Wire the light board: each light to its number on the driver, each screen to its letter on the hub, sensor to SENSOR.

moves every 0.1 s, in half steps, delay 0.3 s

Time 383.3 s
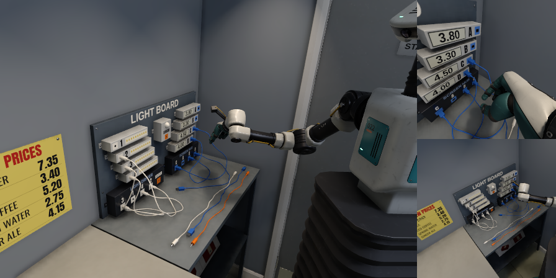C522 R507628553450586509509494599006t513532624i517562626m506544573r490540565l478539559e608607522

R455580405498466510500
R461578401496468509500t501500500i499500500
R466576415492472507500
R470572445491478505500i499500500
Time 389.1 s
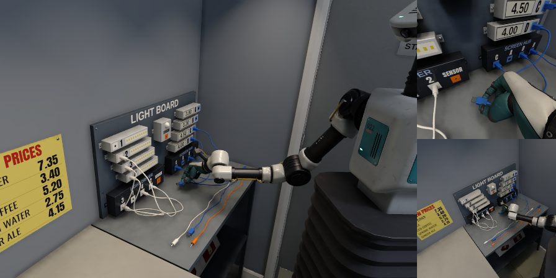C522 R481664521444580481469501595004t515533624i516559626m506545562r490543555l478542551e594625488

R532368512503518503500t503521492i504479491
R541376527504522502500t503524490i504476489
R547384543503524499500t504526489i502473487
R556408567503530497500t506528488i499471485
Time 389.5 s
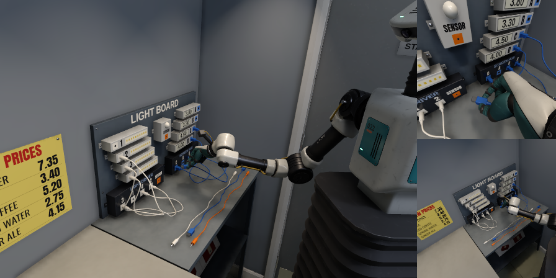C522 R486641521441580488478499598004t516534624i517559626m506545563r490543555l478542551e597625492

R561434589502536496500t507528487
R562460607502542495500i505472486
R558472614503544493500t505526489i505475489
R553482616503544493500t504523491i504477490m500500499
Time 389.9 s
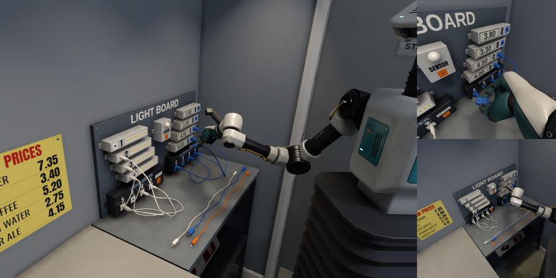C522 R495621532440580500496497600003t515534624i516558625m506545563r490543555l478542551e598620502

R547484615502542495500t503524490i505476489
R534484620501538498500t501523491i504477490
R516482626499534502500t500514495i503485494l500501500
R488480624497526507500
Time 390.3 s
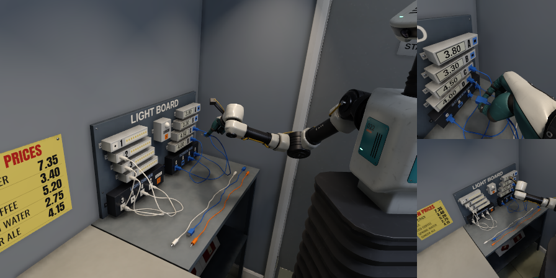C522 R507617555446582518524495597003t518534624i516559625m506545562r490543555l478542551e602610517

R467480617495520511500t501517494i501482493
R450484592494512513500t501520492i502479491
R445488565495508511500t502523491i503476490
R453492536t502526489i504473488m500500501
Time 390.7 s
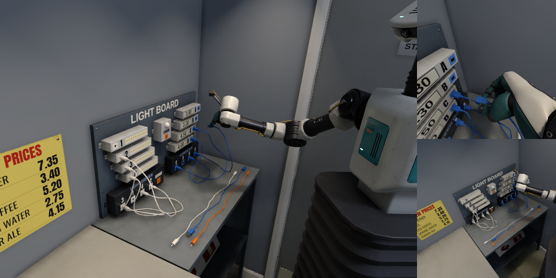C522 R509614580449581527544498590004t517534624i517559626m506545562r490543555l478542550e599600525

R467494514t503528488i506471486
R484496502
Rt502521492i504478491
Rt500513496i502486495m500500499
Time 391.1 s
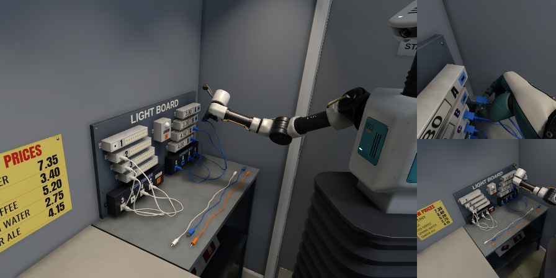C522 R500612593446579528549503587003t517534624i516559626m506545562r490543555l478542550e583596520

Rt500512496i502487495
hold
hold
hold
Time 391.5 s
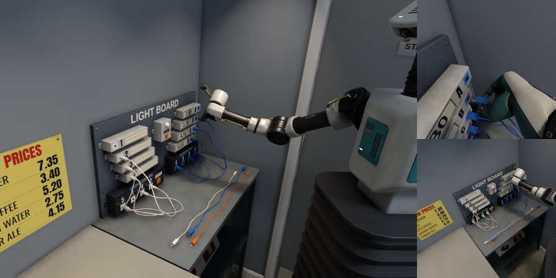C522 R498613593445579528549503587004t517534624i516559626m506545562r490543555l478542550e580595518

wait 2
R502494496502494496500
R502494496504490491500
R501492498506488487500
R501492498503488488500
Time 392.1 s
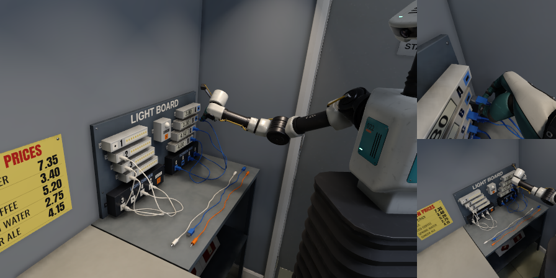C522 R498613593445579528549503587004t517534624i516559625m506545562r490543555l478542550e580595518

R501494498501492492500
hold
R503496497
hold
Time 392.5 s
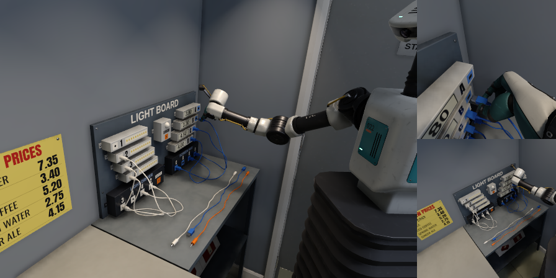C522 R498612593449582525541497591004t517534624i516559625m506545562r490543555l478542550e580595518

hold
Rt499513496m500500501
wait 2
R505494498
hold
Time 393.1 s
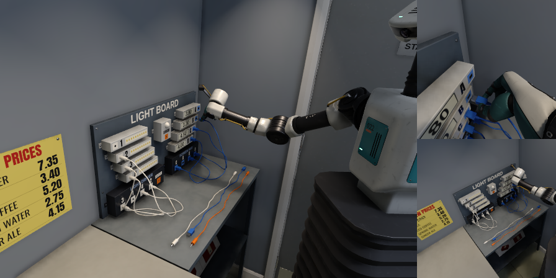C522 R498612593450583525541497591004t516534624i516559625m506545562r490543555l478542550e580595518

hold
R503496499
hold
R498496499501504503500
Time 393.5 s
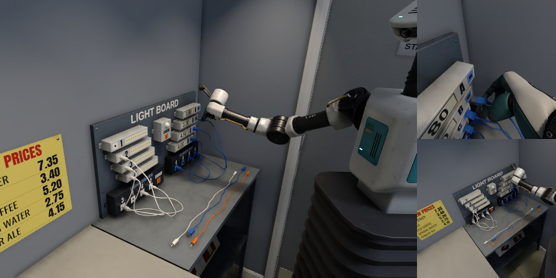C522 R498612593450583525541497591004t515533624i516559625m506545563r490543555l478542550e580595518

R496498500501510503500
R491498500501512503500
R491498500
R491496500
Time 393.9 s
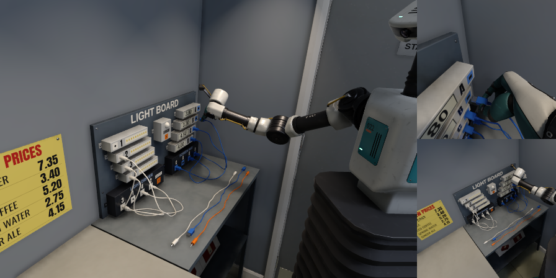C522 R498612593450583526542497591004t515533624i516559625m506545563r490543555l478542550e580594518

R493496501
R496496500
R496494500
R496496500t503515495i503485495
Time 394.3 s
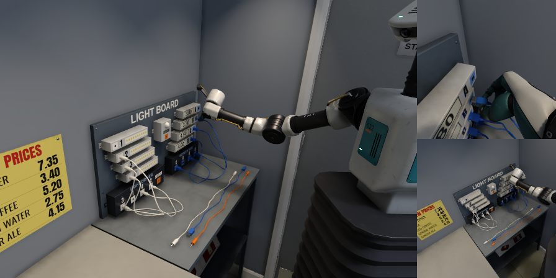C522 R496612594451582529546497589004t515533624i516559625m506545563r490543555l478542550e575593515

Rt503518494i503482493
Rt504520492i504479491
Rt504523491i504476490
Rt505526489i505473488
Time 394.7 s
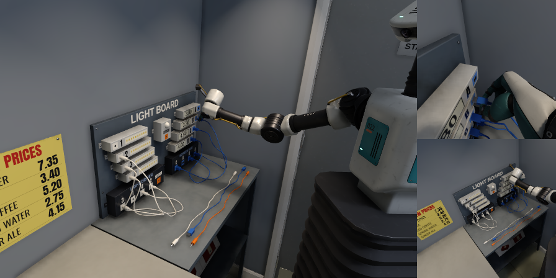C522 R495612595451582529547497588004t514534624i516559625m506545563r490543555l478542550e572591514

R497496497t505527488i504470485
hold
Rt506527488
Rt507531485i506467482
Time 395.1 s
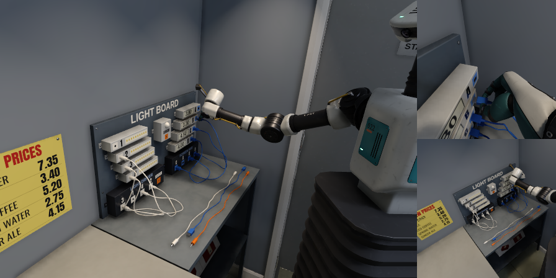C522 R495612595451582529547497588002t514535623i517560626m506545563r490543555l478542550e572591514

R491496496t507533483i507464480
R485496493t507534483
R481496494
R482498496
